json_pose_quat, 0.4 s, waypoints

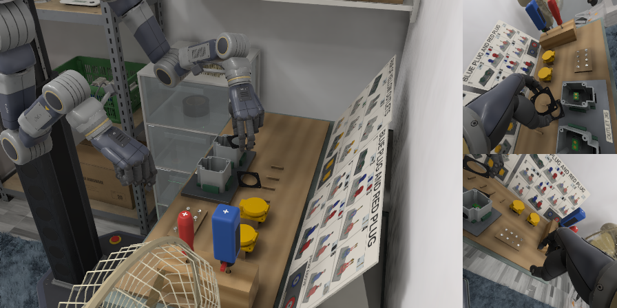R 369 -254 174, 0 0 -100, 100 -1 0, 26, tips 15 18 124, 15 75 125, 6 43 74, -10 41 66, -21 39 60. L 520 17 153, 0 0 -100, -57 82 0, 59, tips 15 -10 124, 24 -84 125, 6 -84 125, -10 -40 65, -22 -39 58. Base. Camera 806 -897 743, -27 79 -55, 95 31 -1
{"right": {"position": [0.369, -0.254, 0.174], "rotation": [0.001, 0.711, 0.704, 0.000], "gripper": 0.026, "thumb": [0.015, 0.018, 0.124], "index": [0.015, 0.075, 0.125], "middle": [0.006, 0.043, 0.074], "ring": [-0.010, 0.041, 0.066], "little": [-0.021, 0.039, 0.060]}, "left": {"position": [0.520, 0.017, 0.153], "rotation": [0.002, -0.297, 0.955, 0.002], "gripper": 0.059, "thumb": [0.015, -0.010, 0.124], "index": [0.024, -0.084, 0.125], "middle": [0.006, -0.084, 0.125], "ring": [-0.010, -0.040, 0.065], "little": [-0.022, -0.039, 0.058]}, "base": [0.000, 0.000, 0.000]}

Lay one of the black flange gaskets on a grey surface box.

{"left": {"position": [0.487, -0.009, 0.144], "rotation": [-0.001, -0.114, 0.993, 0.003], "gripper": 0.058, "index": [0.023, -0.084, 0.125], "little": [-0.021, -0.039, 0.058]}}
